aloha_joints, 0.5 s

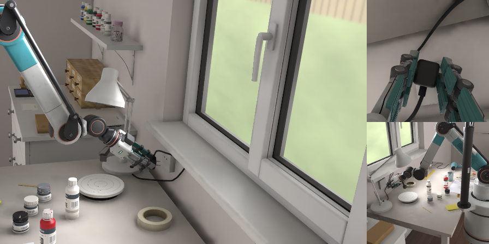R joints -52 45 151 -11 38 -141, 532 599 103, 58 55 -60, -44 83 34, 35. Torso joints 42. Camera 1172 -829 809, -32 89 -33, 93 37 9
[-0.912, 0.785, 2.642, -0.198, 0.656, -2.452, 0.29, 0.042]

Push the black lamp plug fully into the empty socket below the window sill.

[-0.904, 0.785, 2.618, -0.157, 0.632, -2.901, 0.20, 0.042]
